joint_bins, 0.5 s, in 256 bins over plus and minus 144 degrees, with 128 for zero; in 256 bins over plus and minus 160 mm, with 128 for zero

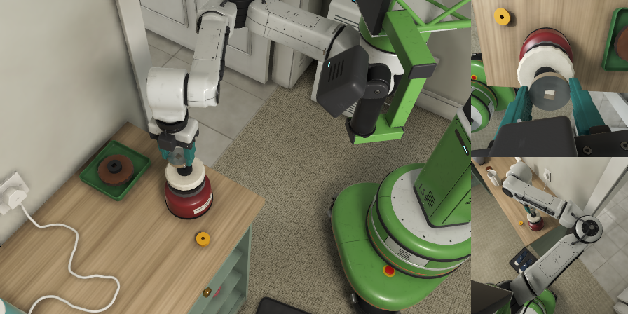R joints 42 94 -80 119 98 -97 15, 798 76 209, 1 0 -100, 89 -45 1, 49. Torso joints 435. Base. Camera 748 694 1080, -8 -56 -82, -99 14 0

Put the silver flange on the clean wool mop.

129 127 127 130 127 129 129 105 128 128 128 128
